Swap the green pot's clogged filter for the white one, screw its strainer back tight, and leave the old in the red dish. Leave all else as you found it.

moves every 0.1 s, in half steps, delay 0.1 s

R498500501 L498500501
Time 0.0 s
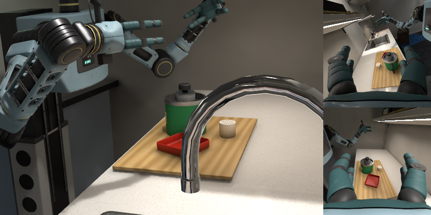C515 R484529510555507583583487446112t519434631i519566631m481566631r481434631e407574499 L538529650477507403410537524112t519566631i519434631m481434631r481566631e496579703

Re514508504
Re536522511
Re557534519
R499498503t500504500i500496500m500496500r500504500e567534524 Lt500495500i500505500m500505500r500495500
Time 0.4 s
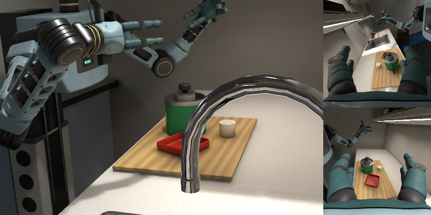C515 R484529510555507583583487446112t519434631i519566631m481566631r481434631e412577501 L538529650477507403410537524112t519566631i519434631m481434631r481566631e496579703

R501498508499502503500t500512500i500488500m500488500r500512500e553524518 L496504499503498501500t500488500i500512500m500512500r500488500
R501500516496502506500t500512500 L492510496505498502500t500488500i500512500m500512500r500488500
R505504526491506511500t500511500i500489500m500489500r500511500 L489522491510494503500t500489500i500511500m500511500r500489500
R509506537489508517500t500511500i500490500m500490500r500510500 L485532486516492503500t500489500i500511500m500511500r500489500
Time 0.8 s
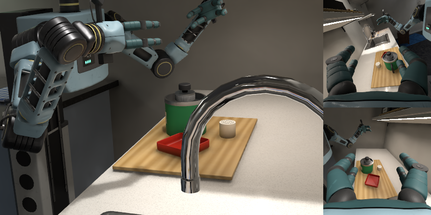C515 R485529512556510582583488445090t519447631i519554632m481554632r481446632e418580503 L537530650478509403410536523090t519553631i519446631m481446631r481554631e495580703

R516510552485514524500t500511500i500489500m500489500r500511500 L483544481521490506500t500489500i500511500m500511500r500489500
R522512564481516530500t500511500i500489500m500489500r500510500 L479554475526488508500t500489500i500511500m500511500r500489500
R525516574478518535500t500511500i500490500m500490500r500510500 L478562472529486509500t500489500i500511500m500511500r500489500
R527518579476520536500t500511500i500489500m500489500r500511500 L477566470531484511500t500490500i500511500m500511500r500489500
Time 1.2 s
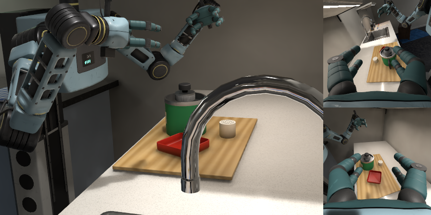C515 R489531521559527576579495439064t519461632i519542632m481542632r481458632e415577501 L534539645485521404407529521063t519539631i519459631m481459631r481541631e490582706

R528518581477520537500t500505500i500489500m500489500r500511500 L476568468531484511500t500495500i500509500m500509500r500495500
R528518581477520537500t500505499i500496499m500496499r500504499 L476568468531484511500t500496500i500505500m500505500r500495500
R528518581477520537500i500495499m500495499r500505499 L476570468531484511500t500497499i500503499m500503499r500496499
R530518581476520536500t500506499i500493499m500493499r500507499 L476570466531484511500t500491498i500512498m500512498r500487498
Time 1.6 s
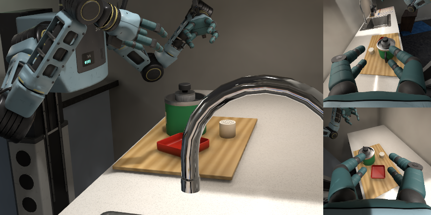C515 R494535534558550564572503431048t519469631i519533631m481533631r481467631e413566495 L531551640492538408403520517048t519532631i519467631m481467631r481534631e484584709

R531520578478520535500t500501500i500498500m500498500r500503500e527396468 L478570465533486510500t500499500i500501500m500501500r500498500
R532520576479520537500e568422481 L480572467533486510500t500502500
R533524578479522537500e612454500 L490572465530484509500t500504501
R531526585477520537500t500499500 L501574466530484509500i500498500m500498500
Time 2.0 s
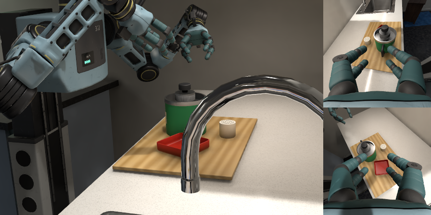C515 R499539547552570550563508423044t519470631i519530631m481530631r481470631e422552491 L528564634497554416401511511045t519531631i519469631m481469631r481531631e481584712

R530530589476520536500 L507574464529484509500
R529530590474520536500 L507572464529486509500
R529532590474520536500 L497568465526488508500
R528532588474520536500e621446562 L485562467523488507500
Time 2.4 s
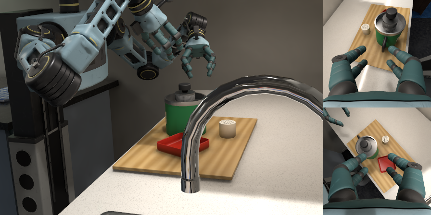C515 R505545561540586533551510415044t519470631i519531631m481531631r481470631e446547498 L529577628500567426400504504047t519532631i519469631m481469631r481531631e483582713

R528536588476520536500e602432562 L474558469519490506500
R530540587476520536500e586422566 L467554471516490505500
R530548587476520536500e578422573 L467546477514492504500
R531556585476520536500e572430581 L471534484510494503500
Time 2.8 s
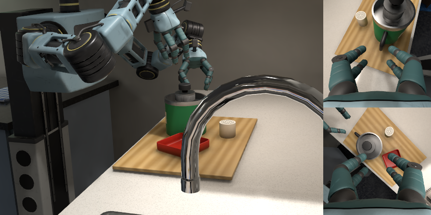C515 R510552576522596517539507408044t519470631i519531631m481531631r481470631e462535509 L525586623502575434400501499047t519532631i519469631m481469631r481531631e483583712

R531564578477520533500e563440584 L482520491
R527572567481518532500e556462584 L490508495503498501500
R519568549485514524500e542484566
R510558528489510518500
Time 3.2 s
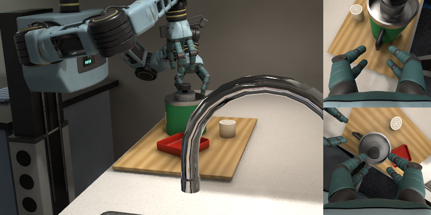C515 R514564587504600502529501404044t519470631i519531631m481531631r481470631e472527523 L523589622502576436400500497047t519532631i519469631m481469631r481531631e482583712

R502538512
R499518503
hold
hold
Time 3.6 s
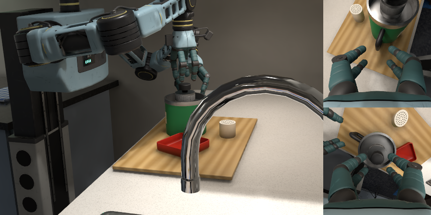C515 R515568589500600500526499404044t519470631i519531631m481531631r481470631e474528526 L523589622502576436400500497047t519532631i519469631m481469631r481531631e482583712

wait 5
R495498498 L495498498
hold
hold
hold
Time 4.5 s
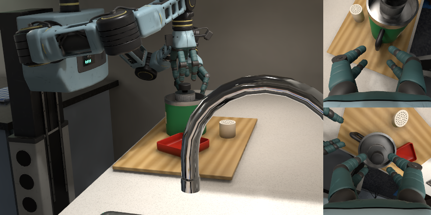C515 R515568589500600500526500404044t519470631i519531631m481531631r481470631e474528525 L523589622502576436400500497047t519532631i519469631m481469631r481531631e482583712

R496512499t500504500i500495500m500495500r500505500 L498520482t500495500i500505500m500505500r500495500
R496524499501500502500 L498540465t500488500i500512500m500512500r500488500
R497534497t500504500i500495500m500495500r500505500 L497552454t500488500i500512500m500512500r500488500
R497536497t500504500i500495500m500495500r500505500 L497546459t500487500i500512500m500512500r500487500
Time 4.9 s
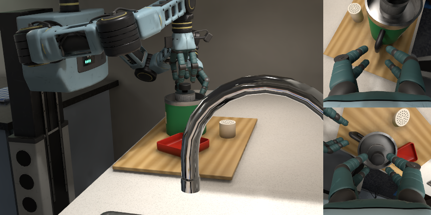C515 R515571589500600500526500404037t519473631i519526631m481526631r481474631e474530525 L523594618502576436400500497028t519522631i519477631m481477631r481523631e482585710

R497530497t500504500i500495500m500495500r500505500 L496532470t500496500i500504500m500504500r500496500
R496522499t500504500i500495500m500495500r500505500 L496518482t500493497i500511496m500511496r500489496
Rt500504500i500495500m500495500r500505500 Lt500496500i500505500m500505500r500495500
R497504499t500504500i500495500m500495500r500505500
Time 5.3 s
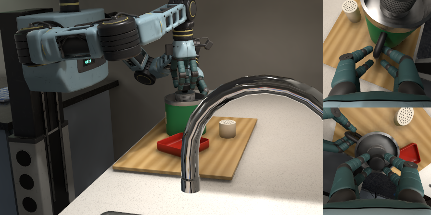C515 R515576589499600500526500404026t519478631i519521631m481521631r481480631e474532525 L523599614502576436400500497010t519513630i519487630m481487630r481513630e482587707

Rt500504500i500495500m500495500r500505500 Lt500501501i500499501m500499501r500500501
R497500499t500504500i500500499m500495500r500505500 Lt500491496i500514494m500514494r500486494
Rt500499500i500501500m500495500r500505500 Lt500499500i500501500m500501500r500499500
Rm500495500r500502500 Lt500495498i500507497m500507497r500492497
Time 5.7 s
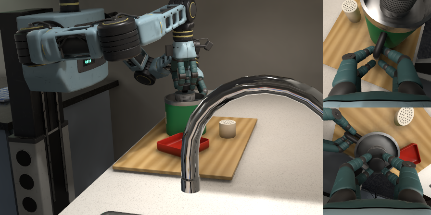C515 R515576589500600500526500404022t519481631i519520631m481516631r481485631e474532525 L523599614502576436400500497000t519508629i519492629m481493629r481507629e482587707

Rt500504499i500494498m500495498r500505498 Lt500504502i500496502m500495502r500505502
R497500499t500512496i500483494m500485493r500516493 Li500496502m500496502
Rt500517493i500475489m500477488r500524488 Li500495503
R497500499500498500500 Li500498501
R497500499500488500500t500515494
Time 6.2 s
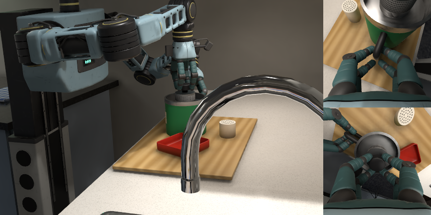C515 R515576589500600500526500404017t519483630i519517630m481511629r481490630e474532525 L523599614502576436400500497008t519512631i519488631m481489631r481511631e482587707

R497502499500472500500t499517493i500473487m500478488r500522488
R497502499500450500500t499518492i500472486m500477487r500523487
R498502501500430500500t499519492i500470485m500477487r500524486
R498502501500408500500t499520491i500467482m500476485r500527483
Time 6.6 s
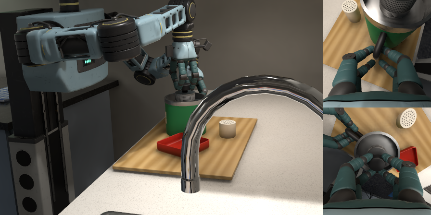C515 R515576588500600500543500410016t520485629i519517630m481508629r481490629e474532525 L523599614502576436400500497008t519512631i519488631m481488631r481511631e482587707

R498502501500390500500i500467481r500526484
R496500499500378500500t497519491i500466480r500524485
R494500500500374500500i500467482
R494500502501374502500
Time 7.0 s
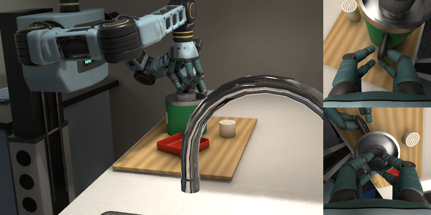C515 R515576588500600500587500451015t521486629i519517630m481507629r481493628e474533524 L523599614502577436400500497008t519512631i519488631m481488631r481513631e482587707

R496500501501374502500 Lr500499500
R498500501500374500500i501467482m501478486r501523486
R496500501500374500500
R496500501500374500500
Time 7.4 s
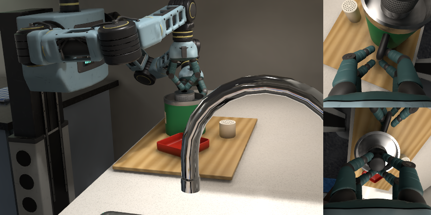C515 R515576588500600500598500520015t521486629i519517630m481507629r481493628e474534524 L523599614502576436400500497008t519512631i519488631m481488631r481512631e482587707

R496500501498380501500i501467481m501478486r501522486
R496502501498414501500
R496502501500452500500i501467481m501478486r501522486
Ri501467481m501478487r501522487
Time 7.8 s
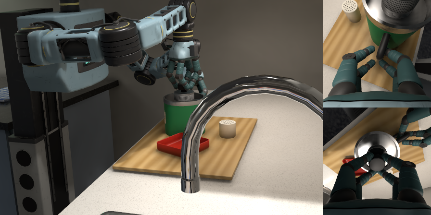C515 R515576588500600500569500573015t521486629i519517630m481507629r481493628e474535525 L523599614502576436400500497008t519512631i519488631m481488631r481512631e482587707

Ri501467481m501478487r501522487
Ri502467481m502478487r502522487 Lr500499501
Ri502467481m502478487r502522487
R494500500t499510496i501482492m501488494r501512494
Rt500501500i500501500m500500499r500501500
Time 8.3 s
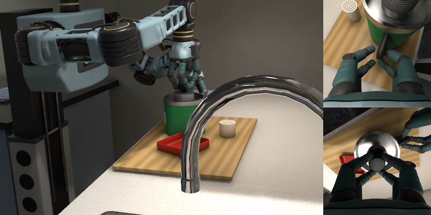C515 R515576588500600501565500576015t521485629i519517630m481507629r481493628e474535525 L523599614502576436400500497008t519512631i519488631m481488631r481511632e482587707

Rt500498500i500502500m500502500r500498500
R496500499t499496500i500503500m500504500r500496500 Lr500500499
R496500501498514501500t499492500i500507500m500513501r500487501
R496500501498540501500t499490501i500508500m500517502r500483502 Lr500501499
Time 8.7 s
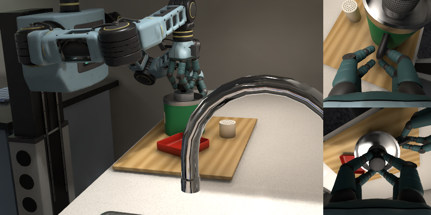C515 R515576588500600500566500576023t521482630i519521631m481510629r481491629e474535525 L523599614502576436400500497008t519512631i519488631m481488631r481511631e482587707

R496500501500576500500t497491501i500506500m500517501r500482501
R497498499500608500500t498498501i500500501m500507501r500491501
R497498497500630500500m500501501r500498501
R497498497500638500500
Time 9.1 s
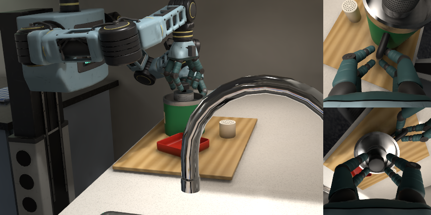C515 R515576589499600500592501540037t519474631i519527631m481526631r481473630e474534525 L523599614502576436400500497008t519512631i519488631m481488631r481512631e482587707

R497500499499642498500t500501500r500502500
R498500501499644498500i500499500
R498500501499644498500r500501500
R497498499500644500500
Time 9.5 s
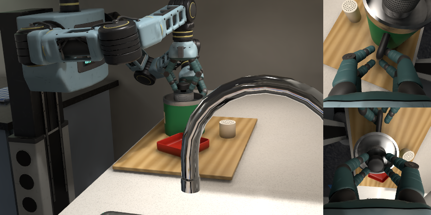C515 R515576589500600500592500460034t519475631i519525632m481525631r481475631e474533525 L523599614502576436400500497008t519512631i519488631m481488631r481512631e482587707

R497498499500644500500e497488497
R497498499500644500500
R496500499500644500500
R496498499500644500500
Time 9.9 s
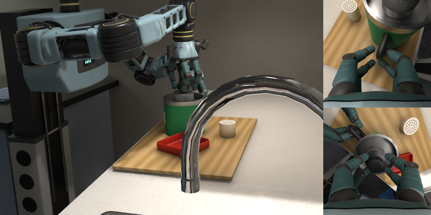C515 R515576589500600500533500406033t519475631i519525632m481525631r481476631e474532525 L523599614502576436400500497008t519512631i519488631m481488631r481512631e482587707

R497500499500644500500
R497500499500644500500
R497500499500644500500
R497498499498642501500
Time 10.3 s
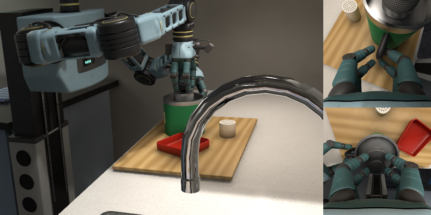C515 R515576589500600500452500412033t519475631i519525632m481525631r481476631e474531524 L523599614502576436400500497008t519512631i519488631m481488631r481512631e482587707

R497498499498642501500
R497498499498644501500
R496500499499644498500
R497500499499644498500
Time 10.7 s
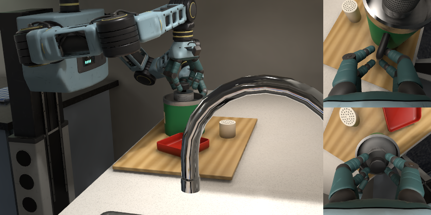C515 R515576588499600500403499475033t519475631i519525632m481525631r481476631e474529525 L523599614502576436400500497008t519512631i519488631m481488631r481512631e482587707

R497500499500644500500
R497498499500644500500
R497498499500644500500
R497498499500644500500
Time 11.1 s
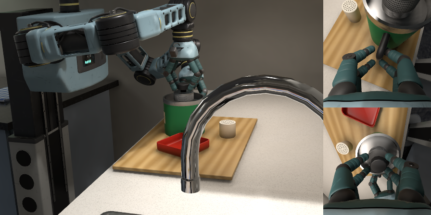C515 R515576588500600500416500555033t519475631i519525632m481525631r481476631e473528524 L523599614502576436400500497008t519512631i519488631m481488631r481512631e482587707

R497498499500644500500e496482499
R497500499500644500500
R497498499500618500500
R496500499500574500500
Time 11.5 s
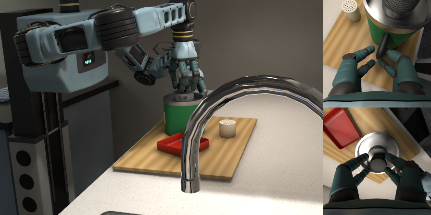C515 R515576588500600500484500599033t519475631i519525632m481525631r481476631e473525525 L523599614502576436400500497008t519512631i519488631m481488631r481512631e482587707

hold
R497500499500510500500
hold
hold
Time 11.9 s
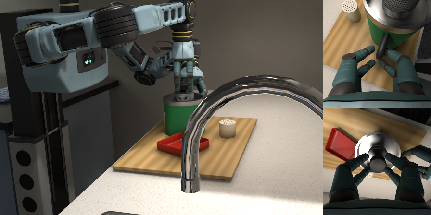C515 R515576588500600500507500600033t519475631i519525632m481525631r481476631e473524525 L523599614502576436400500497008t519512631i519488631m481488631r481512631e483587707

R496496501t500505500i500494500m500494500r500505500
hold
Rt500505500i500494500m500494500r500505500
R496498499t500505500i500494500m500494500r500505500
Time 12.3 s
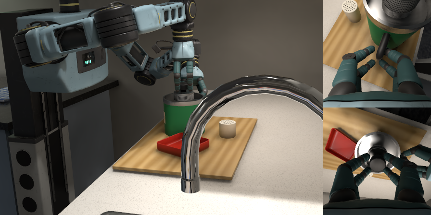C515 R515576589500600500507500600025t519479631i519521632m481520631r481479631e473524525 L523599614502576436400500497008t519512631i519488631m481488631r481512631e482587707

Rt500505500i500499499m500494500r500505500
Rt500502500m500494500r500505500
Rt500499500m500499500r500505500
R497498499499498498500r500505500
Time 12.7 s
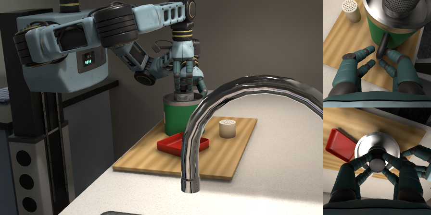C515 R514576589500600500506500600022t519482631i519520631m481516632r481485631e473524525 L523599614502576436400500497008t519512631i519488631m481488631r481512631e482587707

R497500499499488498500t500505498i500493498m500491497r500506498
R497502499500474500500t500515495i500479492m500478490r500518491
R497502499500446500500t500521491i500470485m500469483r500528484
R497500499500418500500t499515493i500476489m500476487r500522488
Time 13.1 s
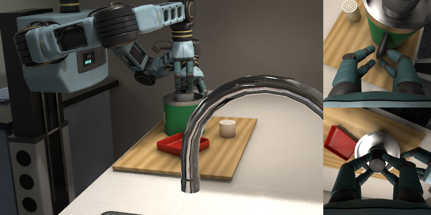C515 R515576589500600500493500600016t520485630i519517630m481511630r481489630e473525525 L523599614502576436400500497008t519512631i519488631m481488631r481512631e482587707

R496498499500392500500t499515493i500474488m500476487r500521489
R495498498502374499500t499514494i500476489m500478489r500519490
R495498498500366500500t499516493i500473486m500475486r500522488
R497498497500362500500t498518492i500470484m500473484r500525486 L497498499
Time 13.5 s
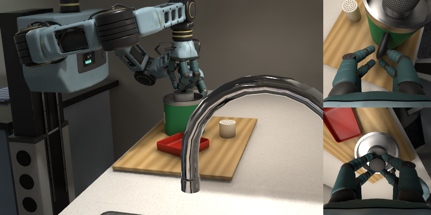C515 R515576589500600500433500574015t520486630i519517630m481511630r481490629e473527524 L523599614502576436400500497008t519512631i519488631m481488631r481512631e482587707

R497498497499362498500t498520490i500467481m500470481r500527483
R497498497500362500500
R497498497500362500500
R499498496500362500500r500526484 Lt500499500
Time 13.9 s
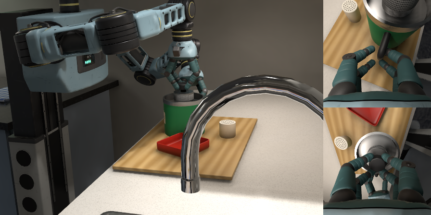C515 R514576589500600500400500504015t520486630i519517630m481511630r481490629e474529525 L523598614502576436400500497008t519512631i519488631m481488631r481512631e483587707

R499498496499362498500
R497498499501362497500
R497498499500362500500
R499498498500360500500 Lt500499499
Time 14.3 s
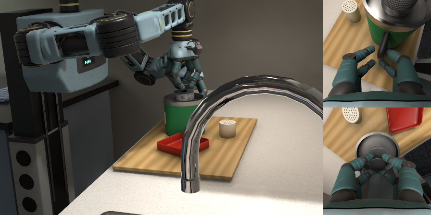C515 R514576589500600500427500432015t520486630i519517630m481511630r481490629e474530525 L523598614502576436400500497008t519512631i519488631m481488631r481512631e483587707

R499498498500360500500
R498498501502360499500
R498498501500362500500
R498498501500362500500
